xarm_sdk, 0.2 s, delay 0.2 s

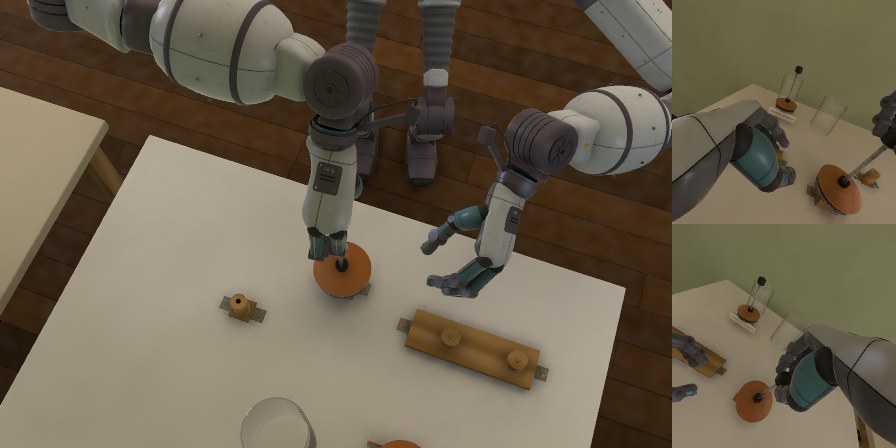R 735 -61 1048, -1 1 -100, 98 -20 -1, 18, tips 21 39 152, 34 78 154, 9 76 153. L 736 94 951, 22 -72 -66, -96 -29 -1, 36, tips 21 -29 153, 30 -86 154, 6 -86 154. Base. Camera 1139 17 2011, -40 -8 -92, -11 99 -4
right.set_servo_cartesian([735.1, -61.3, 1048.5, -179.5, -0.4, 78.6])
right.set_gripper_position(126)
right.move_thumb(20.9, 39.0, 152.5)
right.move_index(33.6, 77.5, 154.4)
right.move_middle(8.6, 76.4, 153.3)
left.set_servo_cartesian([735.5, 94.4, 951.4, -179.2, -48.6, -73.8])
left.set_gripper_position(260)
left.move_thumb(21.3, -29.4, 153.0)
left.move_index(29.7, -85.9, 154.3)
left.move_middle(5.6, -86.4, 154.5)
base.move(0.0, 0.0, 0.0)

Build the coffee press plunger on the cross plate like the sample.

right.set_servo_cartesian([736.0, -59.2, 1049.0, -180.2, 0.3, 27.3])
right.set_gripper_position(13)
right.move_thumb(24.2, 63.0, 144.6)
right.move_index(31.9, 63.5, 150.4)
right.move_middle(8.1, 65.8, 149.3)
left.set_servo_cartesian([735.4, 95.6, 951.3, -179.3, -48.7, -73.8])
left.move_thumb(21.2, -30.1, 152.5)
left.move_index(30.2, -86.1, 154.4)
left.move_middle(5.7, -86.4, 154.4)
base.move(0.2, 0.0, 0.0)
